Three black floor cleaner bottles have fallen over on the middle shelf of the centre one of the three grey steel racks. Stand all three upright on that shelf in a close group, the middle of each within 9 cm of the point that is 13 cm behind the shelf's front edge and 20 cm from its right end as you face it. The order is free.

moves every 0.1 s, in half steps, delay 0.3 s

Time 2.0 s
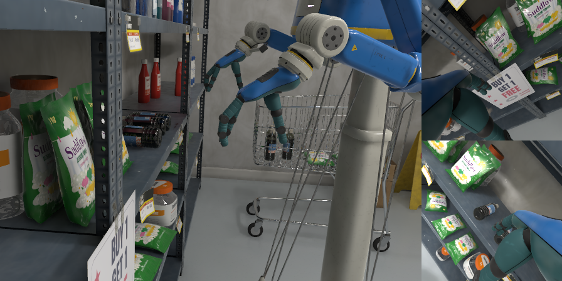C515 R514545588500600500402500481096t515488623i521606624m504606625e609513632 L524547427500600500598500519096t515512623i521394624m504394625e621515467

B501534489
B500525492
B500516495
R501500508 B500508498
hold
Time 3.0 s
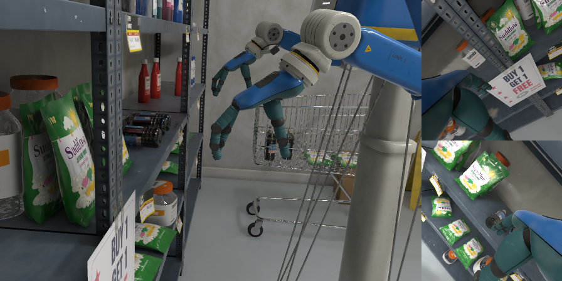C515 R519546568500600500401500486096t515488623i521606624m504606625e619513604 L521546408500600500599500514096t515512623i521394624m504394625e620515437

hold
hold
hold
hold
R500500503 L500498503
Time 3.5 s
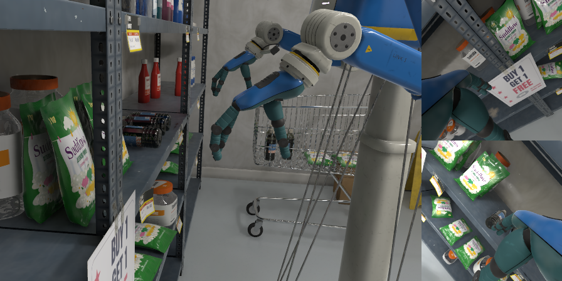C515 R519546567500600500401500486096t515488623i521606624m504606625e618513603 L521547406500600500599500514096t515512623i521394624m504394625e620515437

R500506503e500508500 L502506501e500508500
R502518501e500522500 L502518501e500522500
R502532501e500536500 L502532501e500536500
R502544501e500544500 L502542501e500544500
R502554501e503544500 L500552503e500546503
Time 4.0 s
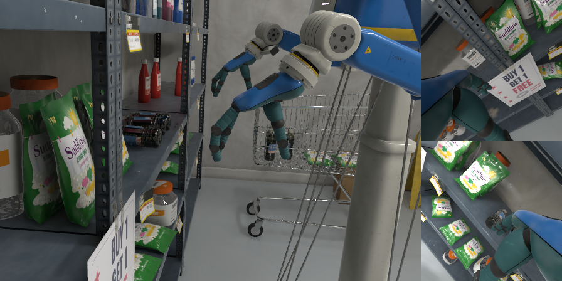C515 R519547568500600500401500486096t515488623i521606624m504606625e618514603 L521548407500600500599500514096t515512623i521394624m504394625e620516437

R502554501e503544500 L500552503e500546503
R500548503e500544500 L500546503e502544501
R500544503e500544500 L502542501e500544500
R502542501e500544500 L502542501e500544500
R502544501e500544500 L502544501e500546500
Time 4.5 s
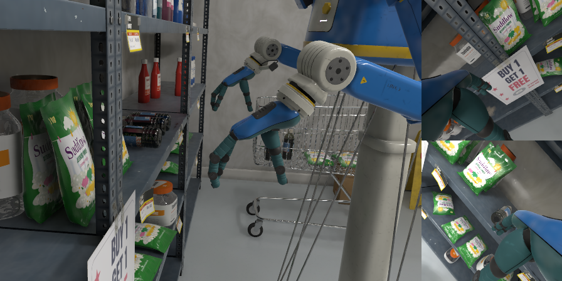C515 R519559567500600500401500486096t515488623i521606624m504606625e619523603 L521560407500600500599500514096t515512623i521394624m504394625e620525438

R502542501e500546500 L502542501e500544500
R500542503e500546500 L502542501e500546500
R502540501e500546500 L502540501e498544499
R502542501e500546500 L502542501e498546499
R500544500e500546500 L499542502e498546499
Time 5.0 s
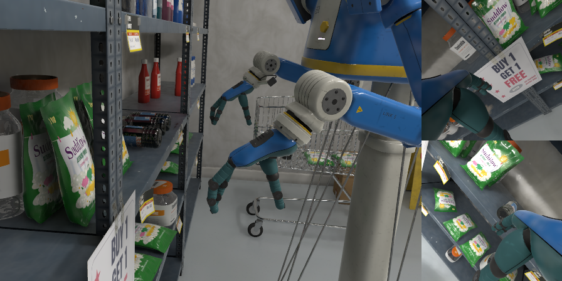C515 R519570568500600500401500486096t515488623i521606624m504606625e619534603 L521571407500600500599500514096t515512623i521394624m504394625e620537438

R500544503e500546500 L499542502e500546500
R500542503e500546500 L500540503e500544500
R502534501e497546500 L502532501e500544497
R502524501e497540500 L502522501e498536496
hold
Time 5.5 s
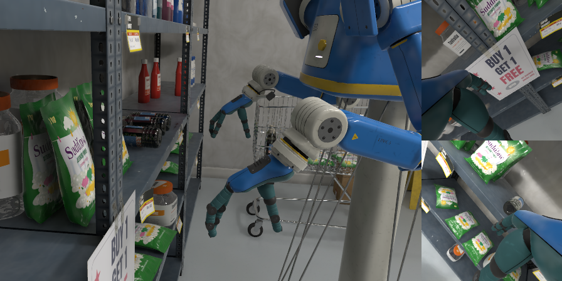C515 R519583568500600500401500486096t515488623i521606624m504606625e619548603 L521583407500600500599500514096t515512623i521394624m504394625e620550438

hold
L502498501
hold
hold
R500500500
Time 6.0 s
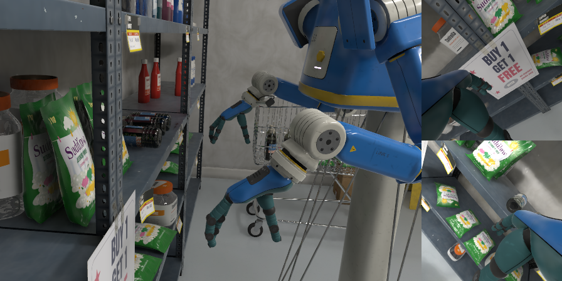C515 R519586568500600500401500486096t515488623i521606624m504606625e619553603 L521586407500600500599500514096t515512623i521394624m504394625e620555437

hold
R498502506498504499500e495502506
R494508513495510496500e490502515
R489512522491518492500e482502524
R484516531488528490500e476502532
R478518542485536490500e469500540
R471520554483544489500e463498547
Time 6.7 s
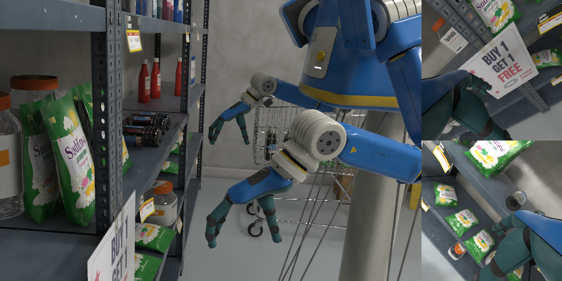C515 R518587569503600497400502492096t515488623i521606624m504606625e616553605 L521587407500600500599500514096t515512623i521394624m504394625e620555437

R460516566481552489500e455496554
R451510577478560489500e446492559
R444502586478568492500e441488561
R436490595478574495500e439484561
R429480600478578498500e437480559
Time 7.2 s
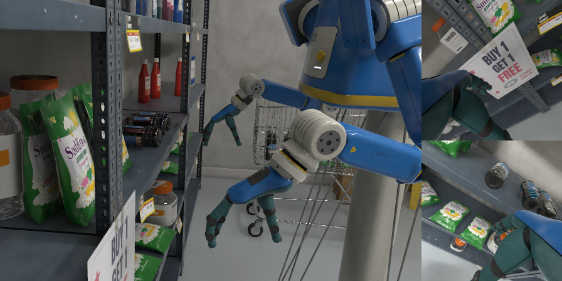C515 R510592582508598479406514530096t515488623i521606624m504606625e606553617 L521587407500600500599500514096t515512623i521394624m504394625e620555437

R425468605477580502500e436474558
R427456603478578505500e439470554
R429446600479576509500e443470549
R434440594480572512500e447468544
R444440586481566513500e454468540
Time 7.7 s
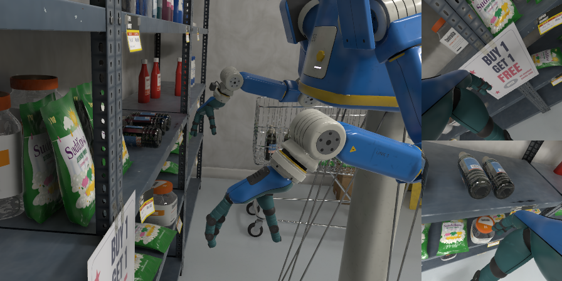C515 R491586606489591461443527578096t515488623i521606624m504606625e591547632 L521586407500600500599500514096t515512623i521394624m504394625e620555437

R451440577484558513500e459470533
R460446563485548511500e465474526
R470454548489538509500e473478519
R481466531492526506500e481484513
R490478518496514505500e489492507
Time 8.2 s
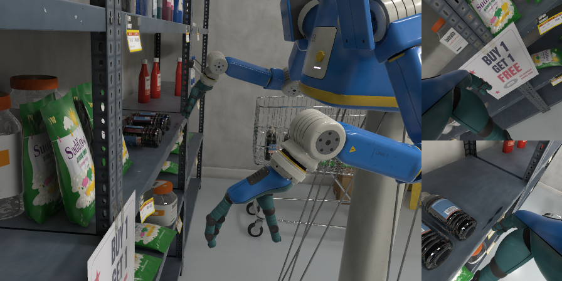C515 R476572627458582461487537592096t515488623i521606624m504606625e579540641 L521586407500600500599500514096t515512623i521394624m504394625e620555437

Re496498502
hold
hold
R503498500500500500500
hold
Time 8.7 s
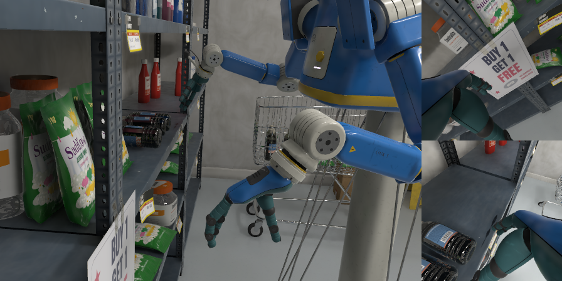C515 R473567631451579463497541591096t515488623i521606624m504606625e577538643 L521586407500600500599500514096t515512623i521394624m504394625e620555437

R504496498
hold
R504496498
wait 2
R484498500t500502501i500498501m500498500
R463500500t500506501i500493501m500499500
R439500501500502500500t500508502i500495501m500497500
R424502504t500506501i500496500m500495500
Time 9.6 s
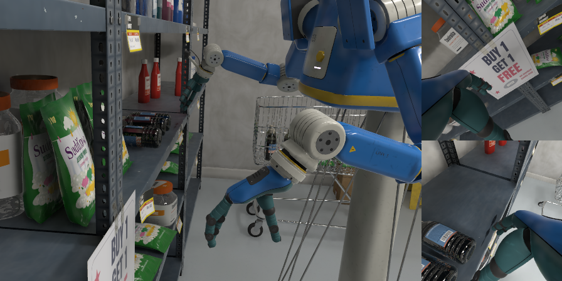C515 R473567631451579463498541591096t515488623i521606624m504606625e576538643 L521586407500600500599500514096t515512623i521394624m504394625e620555437

R417502503t500504500i500496500m500495500
R418502502502502501500m500495500e423494485
R433500502i500499500m500499500
R453500503t500512501i500492501m500495500
R479498500t499500500i500500499m500497500
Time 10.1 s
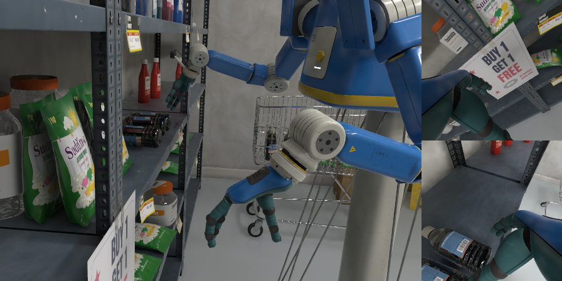C515 R458568632451579464499541591087t515497625i521597625m504601625e562538640 L521587407500600500599500514096t515512623i521394624m504394625e620555437

Rt500497500i500502500
L503498500
hold
hold
hold
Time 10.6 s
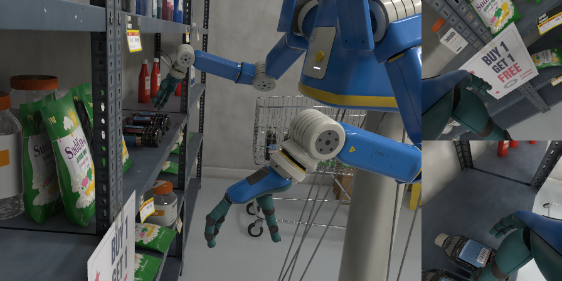C515 R447569632450579464499540591082t515499625i521596626m504596625e553537638 L521586407500600500599500514096t515512623i521394624m504394625e620555437

R493508502499498492500
R485520503500494482500
R476530501499490473500
R476534498500488469500
R478536495499488467500
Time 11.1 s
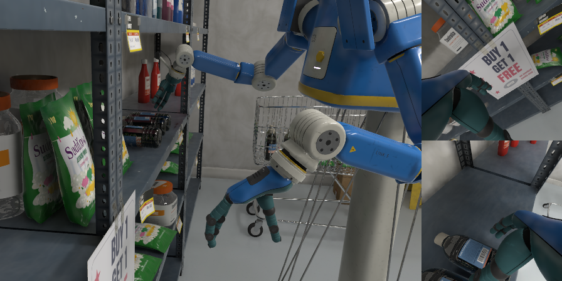C515 R446570632453581464500541591084t515497625i521596626m504596625e552537638 L521587407500600500599500514096t515512623i521394624m504394625e620555437

R484536494499488467500
R490538494499488467500
R492536494500486469500t500503500i500497500m500496500
R497528495501490474500
R500518494501492483500t500503500i500497500
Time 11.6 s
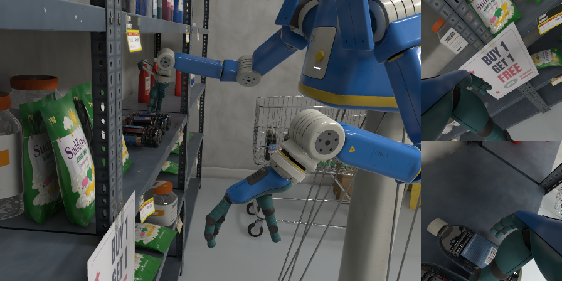C515 R442580631481589459501542591084t515497625i521596626m504596625e536532632 L521587407500600500599500514096t515512623i521394624m504394625e620555437

R501508496501496490500t500501500i500500499
Rt500512501i500493501m500496500
Rt501524500i500486501m500491500
Rt501525499i500485500m500491499
Rt501525497i499484499m500492499
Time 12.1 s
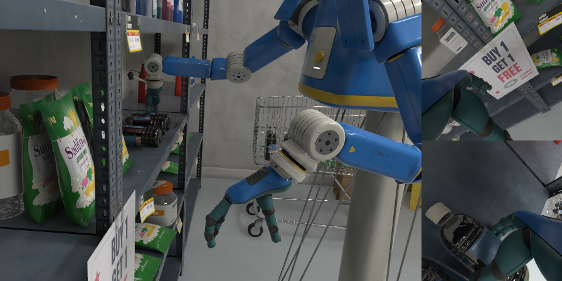C515 R441586630499591459502541591074t515502625i521591626m504591625e526529626 L521587407500600500599500514096t515512623i521394624m504394625e620555437

Rt501527497i499483499m500491499
Rt502530494i499480497m500488498
R503498503i500479497m500487498
Rt502530493i500478496m500487498
Ri500480497
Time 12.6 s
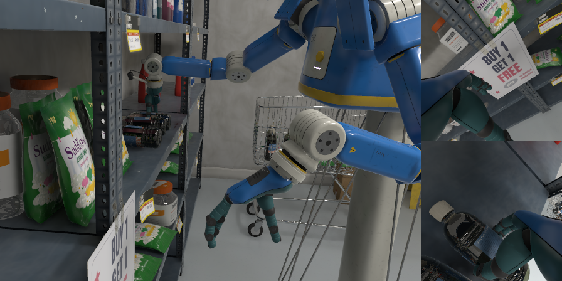C515 R441586630499591459502541591059t515512625i521585626m504586625e526529626 L521587407500600500599500514096t515512623i521394624m504394625e620555437

hold
hold
hold
R502494501
hold
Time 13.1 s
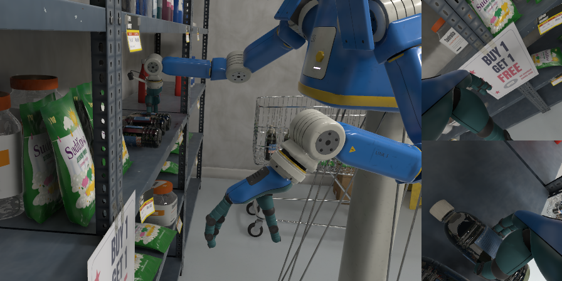C515 R441586630499591459502541591053t515514625i521582626m504583625e526529626 L521587407500600500599500514096t515512623i521394624m504394625e620555437

hold
R503476500502500507500
R503458500503502515500
R503450503504502527500
R506450505505504535500
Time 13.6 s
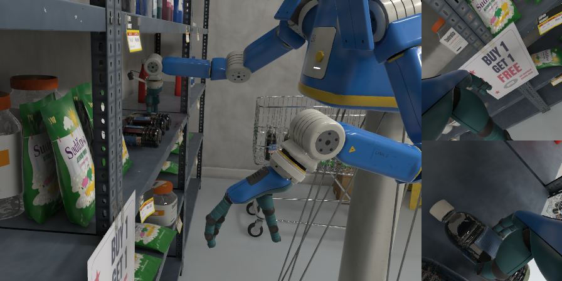C515 R441586630498591459502541591053t515514625i521582626m504583625e527529627 L521587407500600500599500514096t515512623i521394624m504394625e620555437

R508456512503504539500
R505462519504504542500e564512533
R499470526504502542500e562512529
R496472530504502542500e557512522
R495476537504504542500e554516517
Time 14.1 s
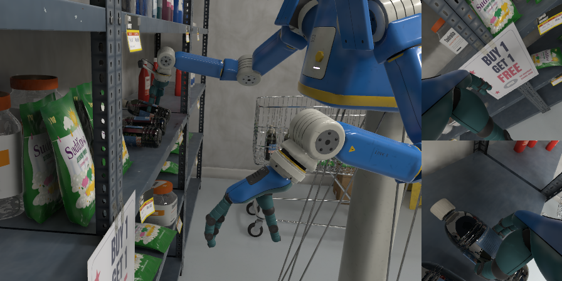C515 R440576633471588462493537593053t515514625i521582626m504583625e540533635 L521586407500600500599500514096t515512623i521394624m504394625e620555437

R494478542505504544500
R494480542505504541500
R491480545505504541500
R490484546505504541500
R489490548505504544500
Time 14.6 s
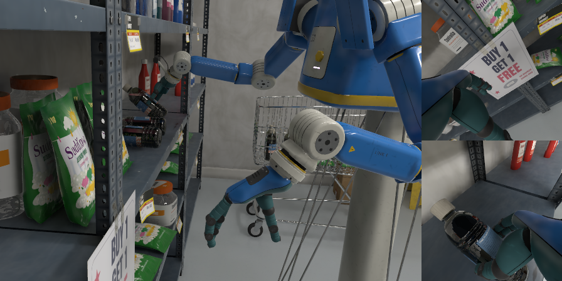C515 R437571642440573467483529594053t514514624i521582626m504583625e554537639 L521587407500600500599500514096t515512623i521394624m504394625e620555437

R489492548505504544500
R489494548505504544500
R488494545504504542500t505528494i499481497
R490498544504504542500
R489500541505504544500
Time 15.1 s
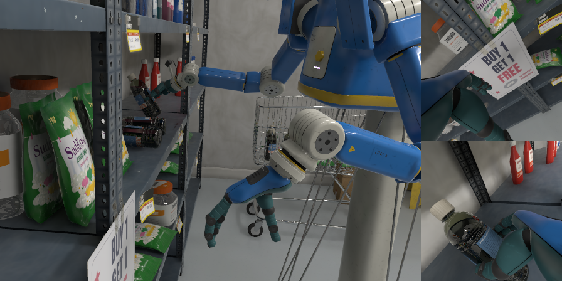C515 R432569655417548471477519596053t513514624i521582626m504583625e561543635 L521586407500600500599500514096t515512623i521394624m504394625e620555437

R490502536507504542500
R491504529505504544500
R492508525505504541500
R495514519503504534500
R497518513502504525500
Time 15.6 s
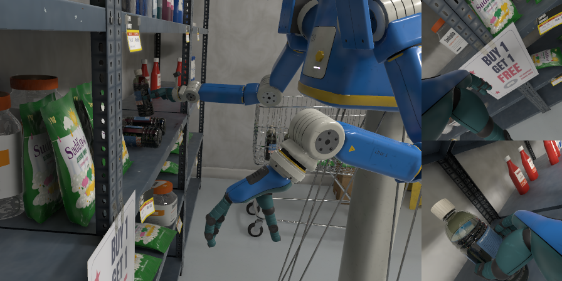C515 R428569666405517475475506597053t514514625i520582625m504583625e556551623 L521586407500600500599500514096t515512623i521394624m504394625e620555437

R499516504
R501512498
R503504500
R504502498
R504498498
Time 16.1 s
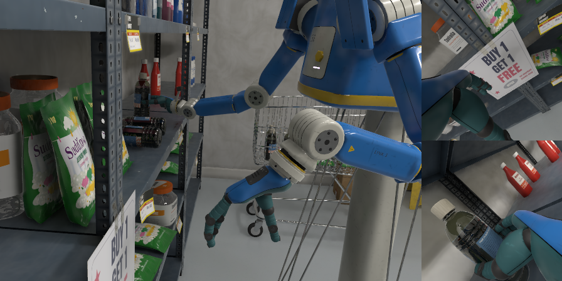C515 R427574669403500477477501597053t514514625i520582625m504583625e547551616 L521587407500600500599500514096t515512623i521394624m504394625e620555437

hold
hold
Rt501514498i500490499m500494499
Rt499500500i499500500m500500501
Rt500498500i500502500m500502500
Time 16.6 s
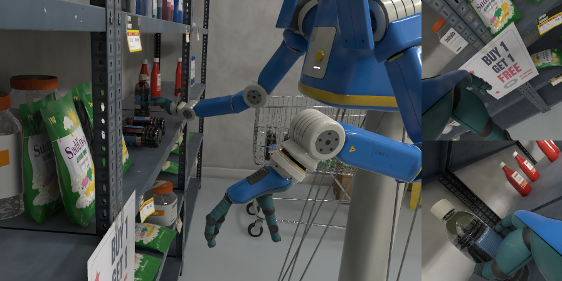C515 R427575669403500477477500597053t515514625i520582625m504583625e545551616 L521587407500600500599500514096t515512623i521394624m504394625e620555437

Rt500497500i500504500m500504500
Rt501493500i500506500m500507500
Ri501506500m500506500
R503498500t500497500i501503500m500502500
Ri501498500m501498500
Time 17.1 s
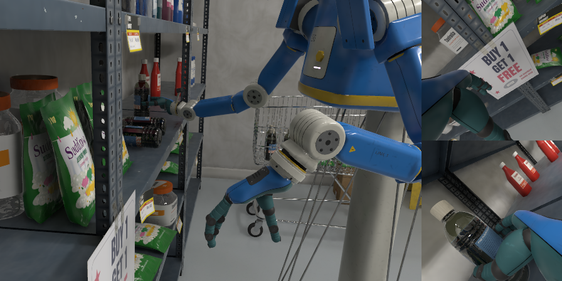C515 R427575669403500477477501597064t515508625i520587626m504588625e545551616 L521587407500600500599500514096t515512623i521394624m504394625e620555437

Rt500501500
Rm500498500
Rm500498500
Rm500498500
R514496499t500492500i500508500m500507500
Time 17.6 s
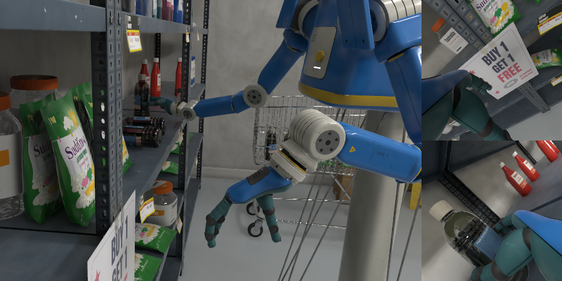C515 R427575669403500477477501597069t515505625i521589625m504589625e545551616 L521587407500600500599500514096t515512623i521394624m504394625e620555437

R538496501i500509500m500509500
R566496506500500497500
R584494508498498490500i500501500m500502500
R578488497495498481500m500499500
R554482480494498469500
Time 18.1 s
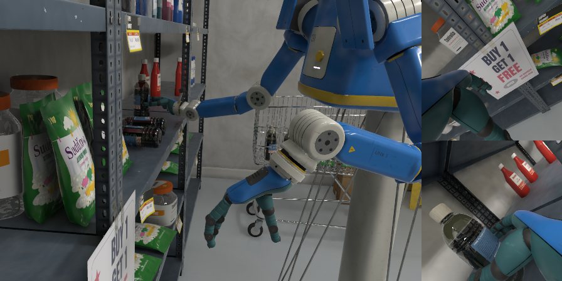C515 R433575670403501477477501597084t515498625i521597626m504597626e553554617 L521587407500600500599500514096t515512623i521394624m504394625e620555437

R530476452494498464500e575478550
R522472433492496462500e563468555
R525470417491496461500i500499500e553468549
R530470402491496461500e539472541
R529472394491496461500
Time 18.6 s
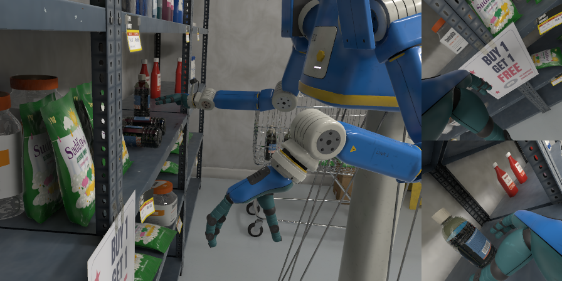C515 R445573664405521475477510597084t515497625i521597626m504596626e572553624 L521586407500600500599500514096t515512623i521394624m504394625e620555437

R522476390492496462500
R506480387492496462500e467490511
R493488387492496462500
R483492392492496460500
R479496401492496460500
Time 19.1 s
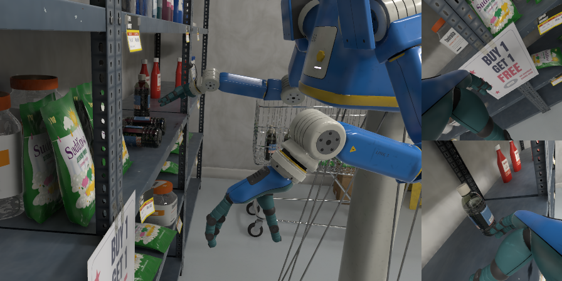C515 R452568637419551470481526595083t515497625i521596626m504596626e578548632 L521586407500600500599500514096t515512623i521394624m504394625e620555437

R477496415492496460500e404490487
R480498434491496461500
R485496456493496465500
R492496475493496474500
R496496492496498483500
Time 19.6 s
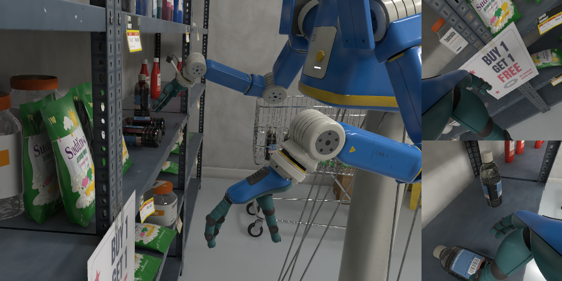C515 R449568615439571465489536593083t515497625i521596626m504596626e561547630 L521587407500600500599500514096t515512623i521394624m504394625e620555437

hold
R503496500500500497500
hold
hold
hold
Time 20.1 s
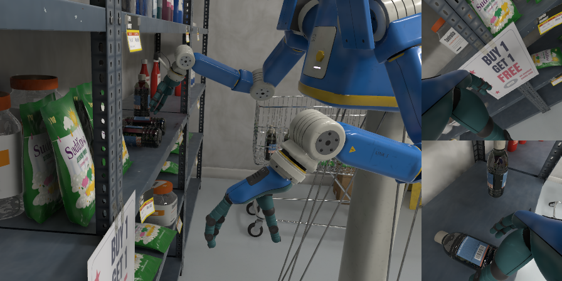C515 R447569610452579461494541591083t515497625i521596626m504596626e549545628 L521587407500600500599500514096t515512623i521394624m504394625e620555437

hold
R502498501
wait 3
R489508504499496492500
R476518506500492482500
R466528506502488473500
R467534501503486469500
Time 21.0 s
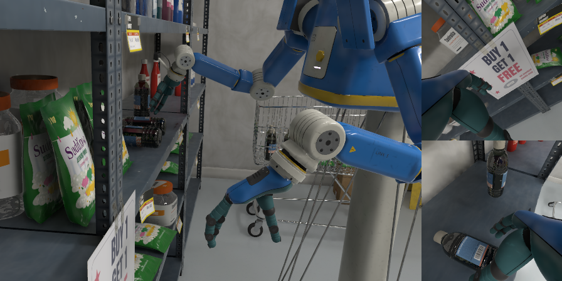C515 R447570610454580461494541591083t515497625i521596626m504596626e548544628 L521587407500600500599500514096t515512623i521394624m504394625e620555437

R471538497503486469500
R478538495501486467500
R486538491501486467500
R492534491503486469500t500504500i500496500m500496500
R495528493502488476500
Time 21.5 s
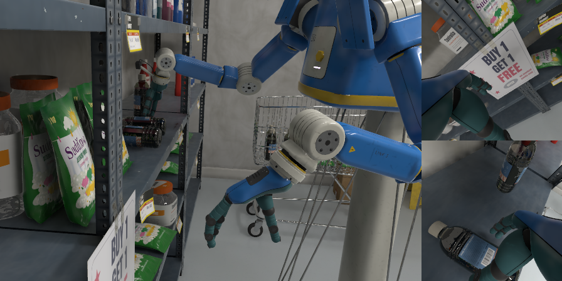C515 R440579610481589459494541591083t515497625i521596626m504596626e533538623 L521587407500600500599500514096t515512623i521394624m504394625e620555437

R498520496501492483500t500502500i500499500m500499500
R501508498501496490500t500512501i500493501m500496500
R503500500t500505500i500497500m500498500
Rt500513500i499492500m500495499
Rt501515500i499492500m500495500
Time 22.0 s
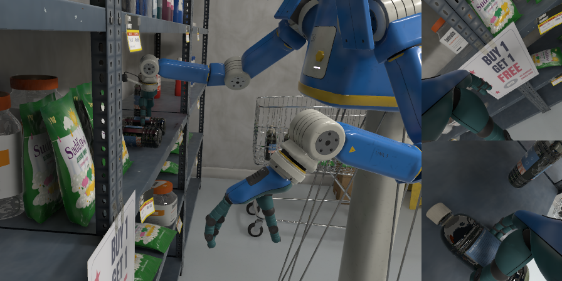C515 R439586609503591459494541591074t515503625i521591626m504592626e523534617 L521587407500600500599500514096t515512623i521394624m504394625e620555437

R502498501t501525497i499484499m500492499
Rt501528497i500482499m500492500
Rt502531494i500477497m500488498
Rt502531493i500477496m500487498
Rt502531493i499476496m500487498
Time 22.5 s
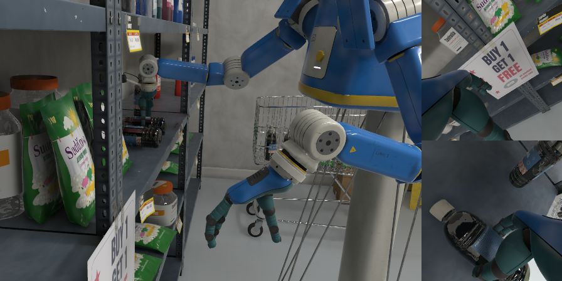C515 R439586609503591459494541591061t515511625i521586626m504587625e523534617 L521587407500600500599500514096t515512623i521394624m504394625e620555437

hold
Ri499479497
hold
hold
hold
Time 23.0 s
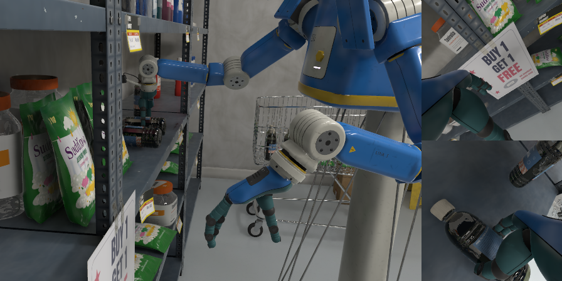C515 R439586609503591459494541591053t515514625i521582625m504583625e523534617 L521587407500600500599500514096t515512623i521394624m504394625e620555437

R503494500
hold
hold
R503478500502502507500
R504462501503502513500
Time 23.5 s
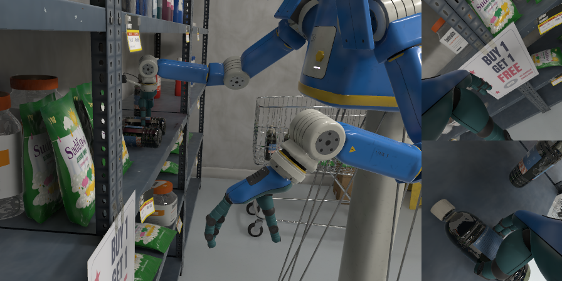C515 R439586609503591459494541591053t515514625i521582625m504583625e523534617 L521587407500600500599500514096t515512623i521394624m504394625e620555437

R506452505504504524500
R510450513504506532500e549514538
R514458524505508538500e561518543
R516464534505508541500e566518542
R521472546503508539500e573518540
